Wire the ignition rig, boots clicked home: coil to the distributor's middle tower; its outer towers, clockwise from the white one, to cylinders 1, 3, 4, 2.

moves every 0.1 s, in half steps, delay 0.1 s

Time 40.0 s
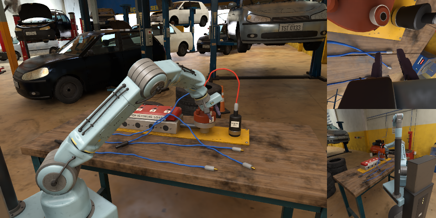C520 R554602493545589506587455518033e486537424

R526518466472474494500
R526518463472474494500
R526520463472476494500
R526520463472476494500
R526520466472474494500e511510498
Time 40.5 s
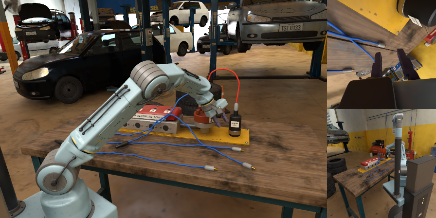C520 R562608482550586492576461552033e488539424

R526520466472476494500e511510498
R526522466472476494500
R527522468472474494500
R527522468472474494500
R525524469472476494500
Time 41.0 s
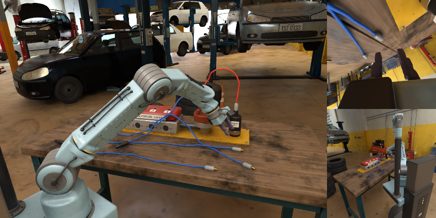C520 R568613473556581483560474575033e490541424

R523524470472476494500
R523526473472474494500
R519524478472476494500
R513520487475480495500
R506516494481484496500
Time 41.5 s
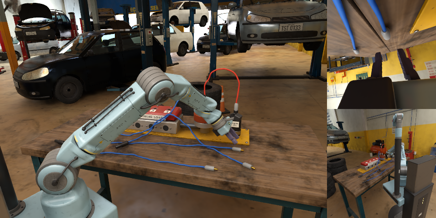C520 R574619466564573476540494591033e491543426

R503510498491490497500
R502502499
hold
hold
R503522508502500506495e515520497
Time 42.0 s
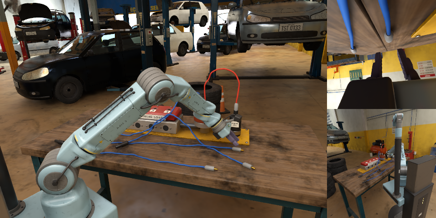C520 R575621466567570476535500594033e491544427

R504542514502500511494
R504544509
R499530506
R498516501
hold
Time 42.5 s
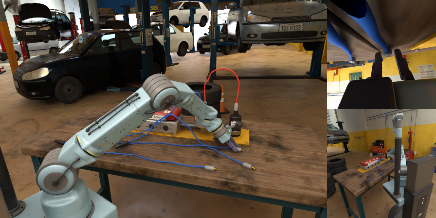C520 R575630468564573476534500594027e495550428

hold
R500498500500500500473
R500500500
hold
hold
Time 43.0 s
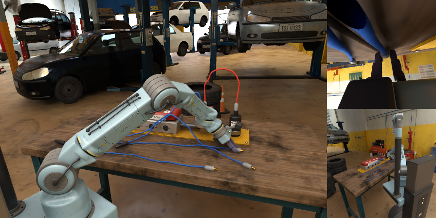C520 R575630468564573476535500594017e495550428

hold
hold
hold
hold
R499490503509504506500
R497480507515510512500
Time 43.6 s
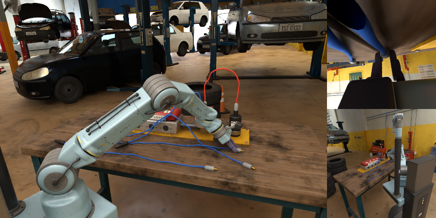C520 R575630468563574477535500594016e495550428

R496468512521514517500
R493462522525518519500
R489458527526520521500
R487456535526518521500
R487456538526518521500
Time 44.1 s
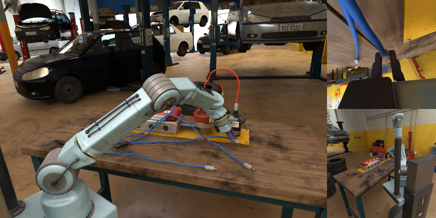C520 R573619474544589488552486584016e496549424

R485458539526518521500
R484460542526518521500e508512502
R484460544528520520500e509516503
R485462543528520520500e506514508
R485462543526518521500
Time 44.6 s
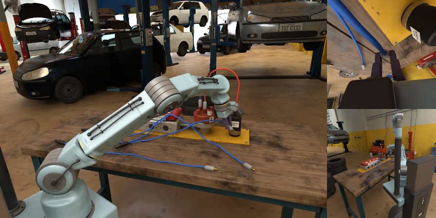C520 R569609485528596504568478570016e497551425

R485462546526518521500
R482464545526518521500
R482466545526518521500
R485466546526518521500
R484466549527518523500
